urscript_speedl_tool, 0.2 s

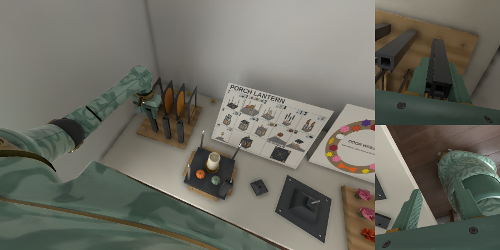R 325 596 -109, 1 100 1, -51 1 -86, 48. L -163 581 459, 0 100 0, -94 0 34, 26. Base. Head 24 55. Camera 755, 0 82 57, 100 0 0

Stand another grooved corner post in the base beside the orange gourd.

speedl(in_tool([0.000, 0.000, 0.000, 0.00, 0.00, 0.00]), a=5) # right
rq_move(143) # right
speedl(in_tool([0.018, -0.032, -0.215, 0.01, 0.00, -0.02]), a=5) # left
rq_move(226) # left
set_base([0.000, 0.000, 0.00])
set_head([0.00, 0.00])
